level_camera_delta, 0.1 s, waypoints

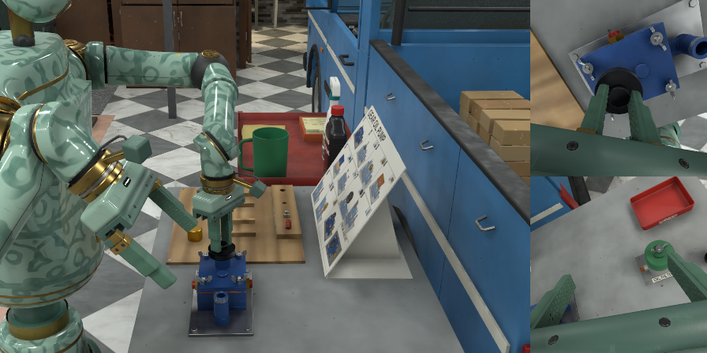R -110 418 719, 68 73 0, -12 12 -99, 110. L -82 652 1145, 2 100 0, -56 1 -83, 25. Base. Camera 763, 0 40 92, 100 -1 0

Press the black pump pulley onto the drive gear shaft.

R500500500 L499509501501500501475 B500500500
